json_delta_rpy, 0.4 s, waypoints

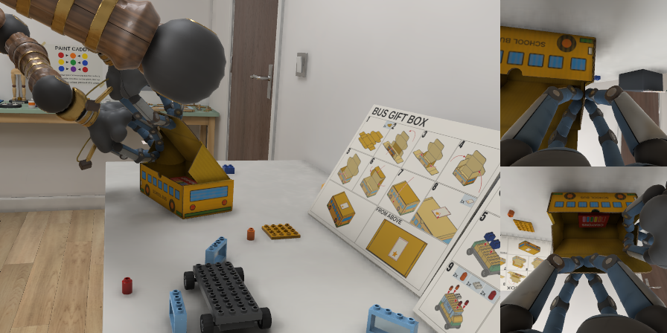R 638 -3 211, 67 1 -74, 51 71 48, 4, tips 0 -12 178, 12 0 178, -1 12 178, -13 0 178. L 658 136 112, 86 4 -51, -41 63 -66, 13, tips 0 16 179, 15 0 178, 2 -17 178, -13 0 178. Base. Camera 151 -997 371, 57 79 -23, 82 -57 6

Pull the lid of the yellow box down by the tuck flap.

{"right": {"position": {"x": -0.2, "y": 0.1, "z": -0.2}, "rotation": {"roll": 0.0, "pitch": 0.0, "yaw": 0.1}, "grip": 0.00, "thumb": {"thumb_x": 0.0, "thumb_y": 9.9, "thumb_z": -5.5}, "index": {"index_x": -13.0, "index_y": 1.1, "index_z": -7.8}, "middle": {"middle_x": 2.0, "middle_y": -14.0, "middle_z": -8.0}, "ring": {"ring_x": 13.0, "ring_y": -2.0, "ring_z": -8.0}}, "left": {"position": {"x": -32.6, "y": 0.2, "z": 22.7}, "rotation": {"roll": 0.1, "pitch": 0.2, "yaw": -0.3}, "grip": 0.24, "thumb": {"thumb_x": 0.0, "thumb_y": 15.3, "thumb_z": 0.0}, "index": {"index_x": 15.1, "index_y": 0.2, "index_z": 0.7}, "middle": {"middle_x": -1.5, "middle_y": -14.0, "middle_z": 0.8}, "ring": {"ring_x": -17.0, "ring_y": 0.0, "ring_z": 0.7}}}
